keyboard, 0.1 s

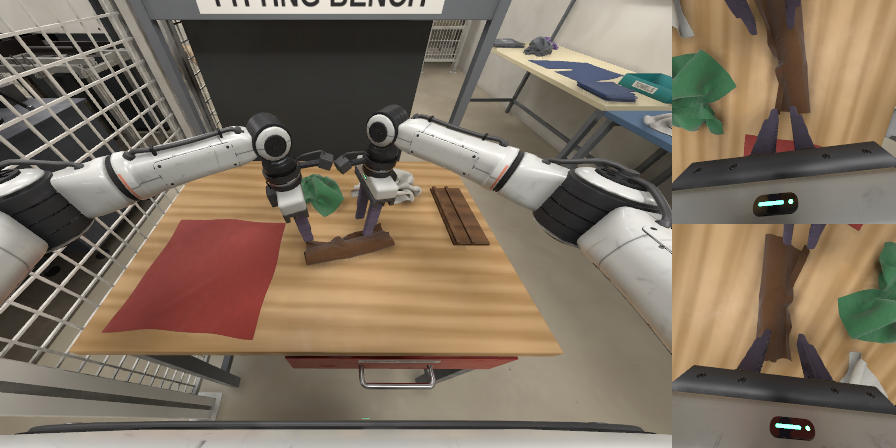R 74 446 396, -7 100 -2, -26 0 97, 50. L -74 437 358, 14 99 4, 26 1 -97, 22. Base. Head 0 49. Camera 1368, 0 75 66, 100 0 0

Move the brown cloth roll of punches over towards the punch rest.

R> a3 s7 l1 z8 L> a8 r5 s8 z3
